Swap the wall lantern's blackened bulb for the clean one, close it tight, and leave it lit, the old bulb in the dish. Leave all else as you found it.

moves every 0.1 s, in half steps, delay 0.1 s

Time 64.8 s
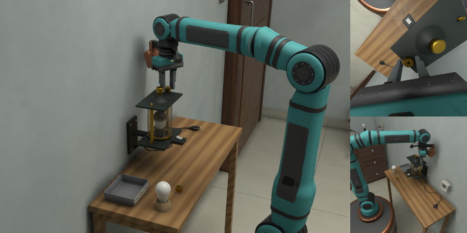C525 R497660662500600500417499444034

R503498499500646500500
R502498499501646498500
R500498498500644498500
R502498498500644500500
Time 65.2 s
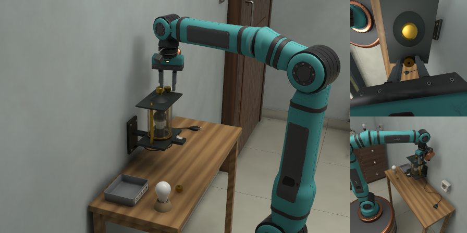C525 R497660662500600500403500525034

R501498497500644500500
R502498499500646500500
R501498499500642500500
R501500498500608500500
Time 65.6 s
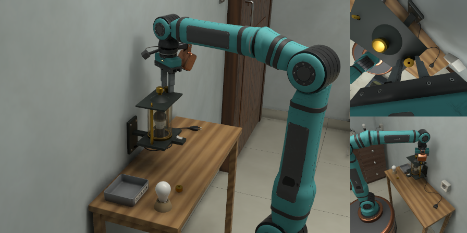C525 R497660662500600500453500588034

R503498499500562500500
R502498498
hold
hold
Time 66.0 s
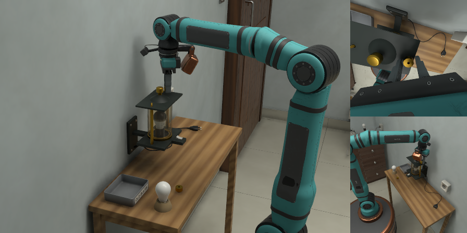C525 R497661662500600500489500599034

hold
R502498498500490500466
R502498498500474500500
R502498498500436500500
R502498498500400500500
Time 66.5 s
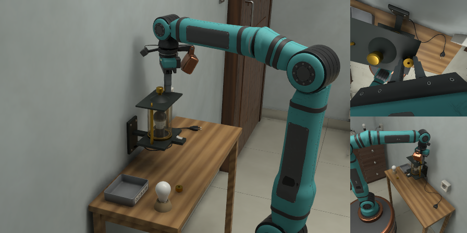C525 R497661662500600500481500598024

R500496498500372500500
R502496496500362500500
R502494497500358500500
R503494497500358500500
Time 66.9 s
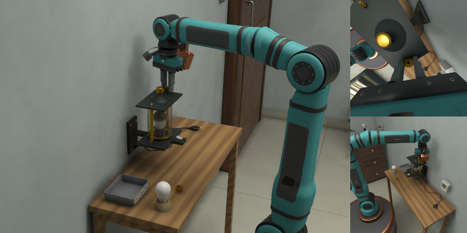C525 R497661662500600500422500562024

R502492496500356500500
R503490497500358500500
R504490497500358500500
R502488496500358500500
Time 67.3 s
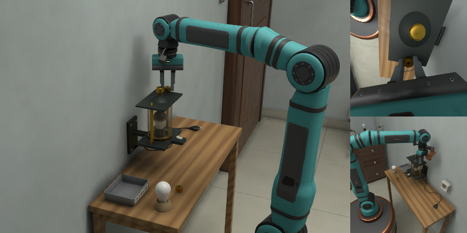C525 R497661662500600500403500475024

R503488497500356500500
R504488497500356500500
R502488497500356500500
R503488497500358500500
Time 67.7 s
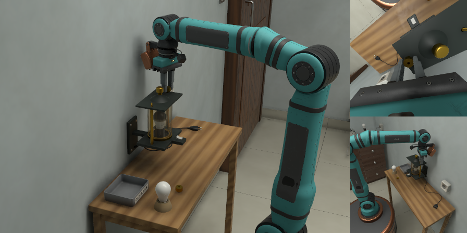C525 R497660662500600500444500417024

R504488498500358500500
R503488497500358500500
R504488498500358500500
R504488499500358500500
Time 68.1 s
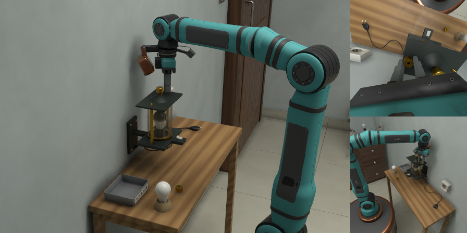C525 R497660662500600500522500403024

R503488497500358500500
R504488498500356500500
R501496499500356500500
R502498499500358500500
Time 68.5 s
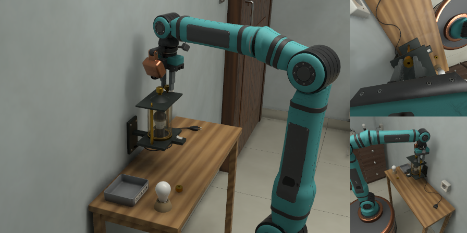C525 R497659662500600500587501450024

R502498499500358500500
R502498498500358500500
R502498498500360498500
R502498498500394498500
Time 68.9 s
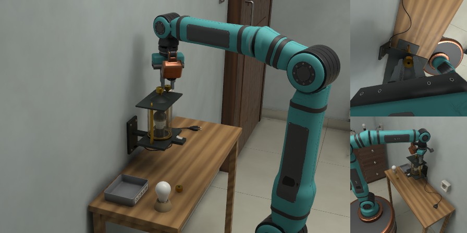C525 R497659662499600500596501529024

R503498499500438500500
hold
R502498497502494501500
hold
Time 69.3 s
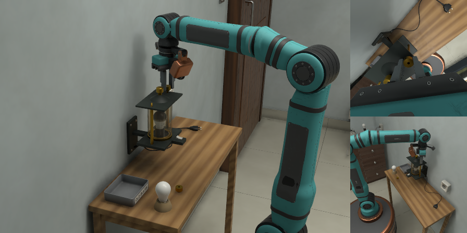C525 R497659662500600499578500562024

hold
R503482500500508500500
R506470502500518500500
R519472515500536500500
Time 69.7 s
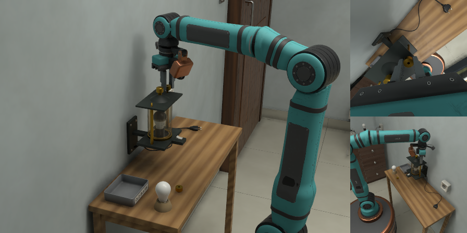C525 R497658662500600500579500561024

R535490531500552500500
R559514551500568500500
R578536566500578500500
R590556574500584500500
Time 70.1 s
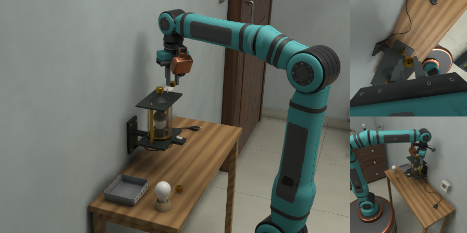C525 R503658668500600500594500534024

R593572574500586500500
R592586568500586500500
R588598562502586498500
R583610553502586498500
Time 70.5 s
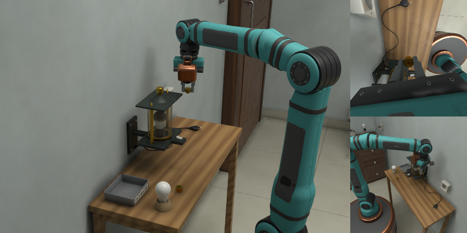C525 R518670680499600499599501485024

R579618545502586498500
R574626536502586499500
R569630531502586499500
R564636525500588500500
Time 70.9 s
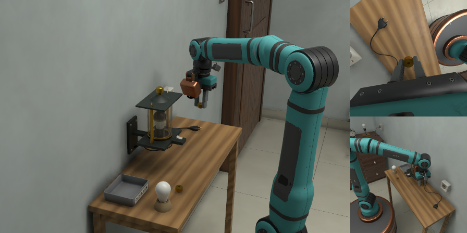C525 R531690688500600500580500440024

R559638520500586500500
R555636517501584501500
R550626513503578499500
R537604508503564499500
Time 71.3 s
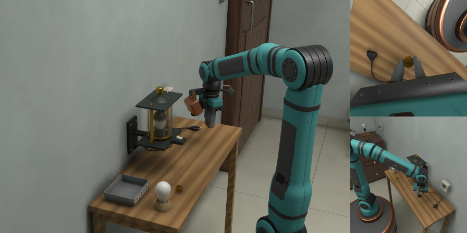C525 R541713692500600500541500409024

R526580506500548500500
R512560501500530500500
R506546501
R502528498
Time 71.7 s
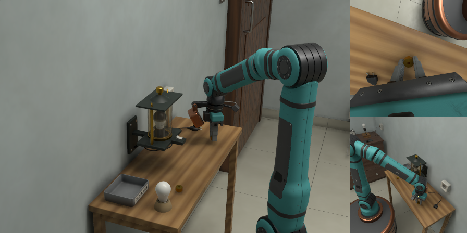C525 R545728693500600500514500401024

hold
hold
hold
R502500498500500500514
hold
